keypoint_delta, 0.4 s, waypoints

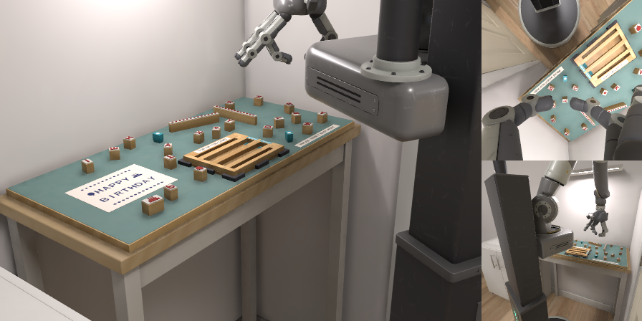R 121 321 1310, -1 100 -1, -99 -1 -13, 27, tips 0 -26 158, 30 125 157, 0 24 160, -30 125 157. Base. Camera 1387, -1 39 92, 100 1 0

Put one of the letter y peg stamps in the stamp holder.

R474622593489503500481496498t500500500i500500500m500500500r500500500 B500500500
